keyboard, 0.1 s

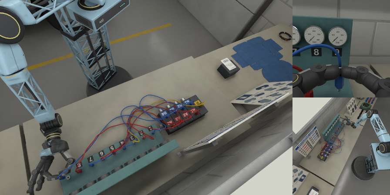R -351 763 -41, 38 1 -93, -93 1 -38, 0, tips 0 -14 159, 30 100 173, 0 9 161, -30 101 173. Base. Camera 907, 6 89 44, 100 -6 0

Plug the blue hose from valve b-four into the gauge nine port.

> f3 s1 middle 0 -1 -1
